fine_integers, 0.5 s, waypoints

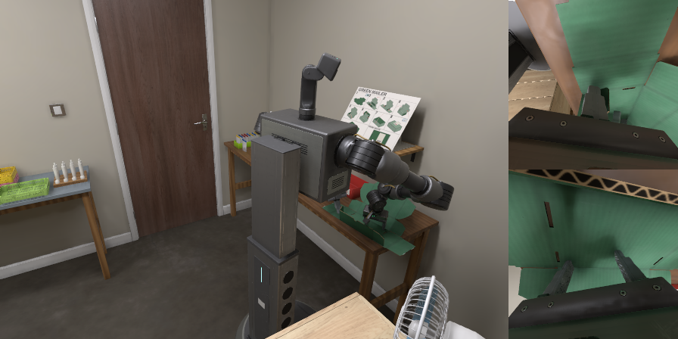R 476 -134 18, 39 12 -91, -29 96 0, 76. L 422 53 31, -1 -39 -92, 89 -42 17, 0. Base. Camera -824 -777 928, 56 72 -41, 78 -62 -1
47563,-13434,1767,-3966,27003,822,7623,42206,5322,3083,23740,14587,-3048,0,0,0,0

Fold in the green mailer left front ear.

47450,-13509,1086,-4050,27079,803,7636,41291,-1799,2391,25421,10084,-3303,42,5,0,3
